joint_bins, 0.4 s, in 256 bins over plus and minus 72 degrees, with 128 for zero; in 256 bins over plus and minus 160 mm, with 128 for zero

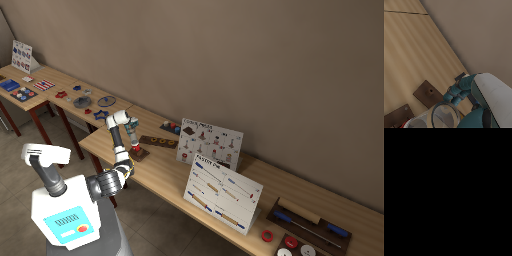R joints 46 14 81 -5 -94 23, 603 -386 228, 0 0 -100, 85 -52 0, 63, tips 15 8 125, 24 85 126, 7 86 126, -10 40 65, -21 39 59. Torso joints 441. Base. Camera -851 -270 1380, 72 -27 -64, -40 -92 -6

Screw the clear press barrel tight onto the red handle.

134 147 119 194 128 56 165 128 128 128 128 128 128 128 128 128 128 128 128 128 128 128 128 128 128 128
